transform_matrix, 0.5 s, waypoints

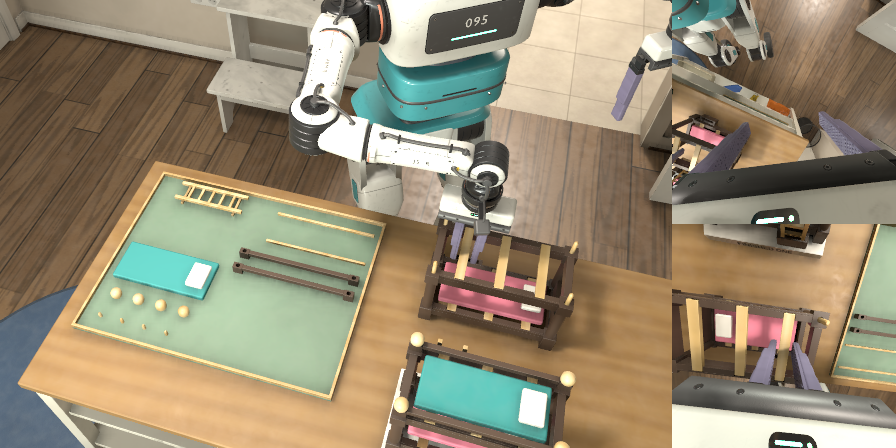R 491 -138 162, 0 0 -100, -57 -82 0, 28. L 380 280 333, 0 0 -100, 0 100 0, 128. Base. Camera 1118 -606 1235, -57 19 -80, 31 95 0
right matrix: 0.824 -0.566 -0.002 0.491 -0.566 -0.824 -0.002 -0.138 0.000 0.003 -1.000 0.162; gripper: 0.028
left matrix: -1.000 -0.001 0.000 0.380 -0.001 1.000 0.000 0.280 0.000 0.000 -1.000 0.333; gripper: 0.128
base: 0.000 0.000 0.000

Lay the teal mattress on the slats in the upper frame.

right matrix: 0.785 -0.620 -0.002 0.481 -0.620 -0.785 -0.003 -0.163 0.000 0.003 -1.000 0.214
